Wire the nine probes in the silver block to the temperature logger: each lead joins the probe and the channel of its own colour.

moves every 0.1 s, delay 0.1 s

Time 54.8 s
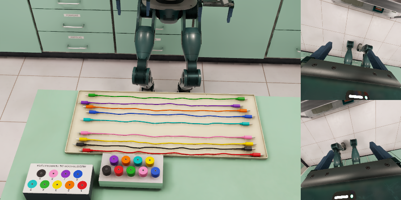C548 R478735589499600500400499506110e414691625 L563736581500600500400500506110e628694617

hold
R500498500 L500497500
R500491500e500491500 L500491500e500491500
R500483500e500482500 L500483500e500482500
R500477500e500478500 L500477500e500478500
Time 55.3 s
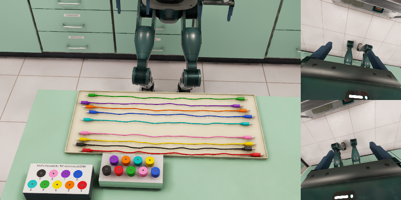C548 R478731589499600500400499506110e414690625 L563733581500600500400500506110e628693617

R500475500e501478500 L500475500e499478500
R500476500e501479500 L500477500e499479500
R500479500e500480500 L500479500e500480500
R500480500e500480500 L500480500e500480500
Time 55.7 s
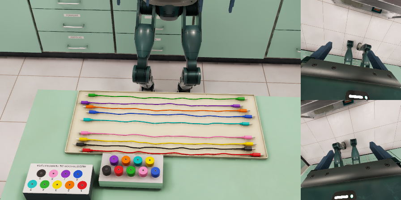C548 R478721589499600500400499506110e414680625 L563723581500600500400500506110e628683617

R500481500e500480500 L500481500e500480500
R500484500e499481500 L500484500e501481500
R500491500e499486499 L500491500e501486500
hold
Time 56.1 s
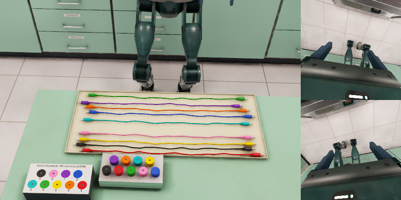C548 R478713589499600500400499506110e414671625 L563715581500600500400500506110e628674617

L500500500
hold
hold
hold
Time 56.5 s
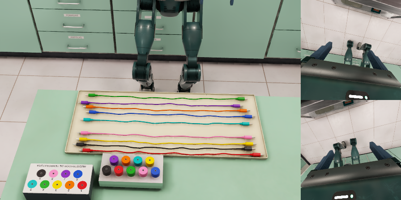C548 R478713589499600500400499506110e414670625 L563715581500600500400500506110e628673617

B502500500
B509498500
B519496500
B530495500
B539493500
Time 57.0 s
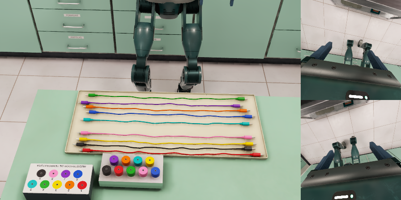C548 R477713585499600499400499506110e413670621 L562715578500600499400500506110e627673613

B547492501
B553490501
B559489501
B563489500
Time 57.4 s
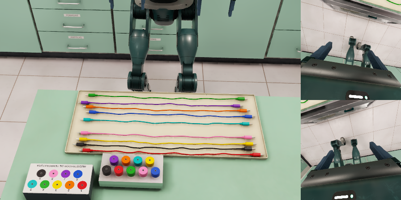C548 R472713565499600500400499506110e408670601 L558715558500600499400500506110e623673594

B565489500
B565488501
B565488501
B563488500
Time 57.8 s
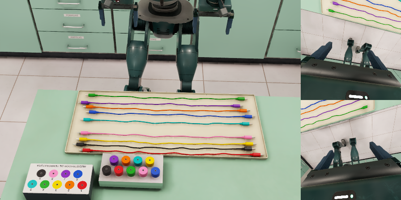C548 R466713537499600500400499505110e402670573 L552715530500600500400500506110e617673566

B559489500
B554491501
B547492501
B539493500
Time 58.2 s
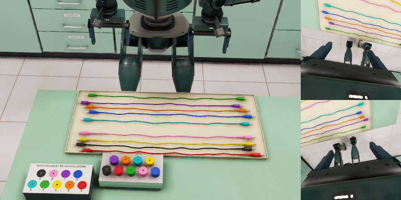C548 R460713511500600500400500505110e396670547 L545715503500600500400500506110e611673540

B530494500
B521496500
B511498500
hold
